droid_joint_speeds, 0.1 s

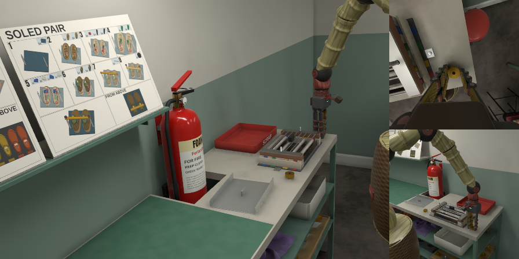R joints 56 19 39 90 0 31 -26, 337 -448 26, 0 -1 -100, -50 -87 0, 31. Torso joints 210. Base. Camera 462 1263 645, 25 -91 -32, -97 -23 -9

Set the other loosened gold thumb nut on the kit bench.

[0.00, 0.00, 0.00, 0.00, 0.00, 0.00, 0.00, 0.66, 0.000, 0.000, 0.000, 0.00]
